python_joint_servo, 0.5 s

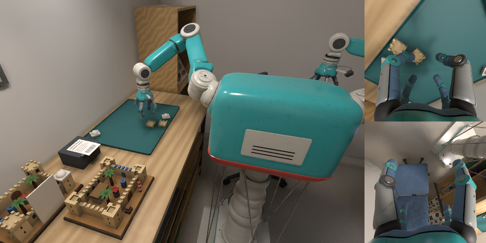R joints 95 75 -60 125 115 -98 -15, 345 -240 260, 0 0 -100, 0 100 0, 126, tips 0 -73 123, 72 0 123, 0 72 123, -72 0 123. L joints 115 40 116 128 78 61 45, 148 574 116, -1 0 -100, -100 -4 1, 58, tips 0 36 123, 35 0 123, 0 -36 123, -36 0 123. Torso joints 372. Base. Camera -661 158 632, 81 22 -54, 27 -96 1
right.servo_j([1.652, 1.306, -1.046, 2.188, 2.011, -1.712, -0.266])
right.gripper.move(0.126)
right.move_thumb(0.000, -0.073, 0.123)
right.move_index(0.072, 0.000, 0.123)
right.move_middle(0.000, 0.072, 0.123)
right.move_ring(-0.072, 0.000, 0.123)
left.servo_j([2.005, 0.691, 2.032, 2.239, 1.367, 1.059, 0.783])
left.gripper.move(0.058)
left.move_thumb(0.000, 0.036, 0.123)
left.move_index(0.035, 0.000, 0.123)
left.move_middle(0.000, -0.036, 0.123)
left.move_ring(-0.036, 0.000, 0.123)
torso.move(0.372)
base.move(0.000, 0.000, 0.000)

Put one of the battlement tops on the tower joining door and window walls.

right.servo_j([1.652, 1.306, -1.046, 2.187, 2.011, -1.712, -0.267])
left.servo_j([1.982, 0.640, 2.113, 2.199, 1.403, 1.046, 0.848])
left.move_middle(0.000, -0.035, 0.123)
left.move_ring(-0.035, 0.000, 0.123)
